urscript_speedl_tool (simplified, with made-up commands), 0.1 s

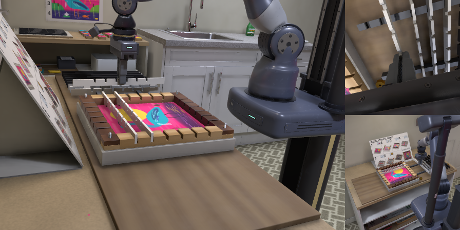R -133 253 991, 0 100 0, -44 0 90, 4. Base. Camera 329, 3 34 94, 100 -9 0

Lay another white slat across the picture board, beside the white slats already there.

speedl(in_tool([0.024, -0.148, -0.088, 0.00, 0.01, -1.02]), a=5)
rq_move(255)
set_base([0.000, 0.000, 0.00])
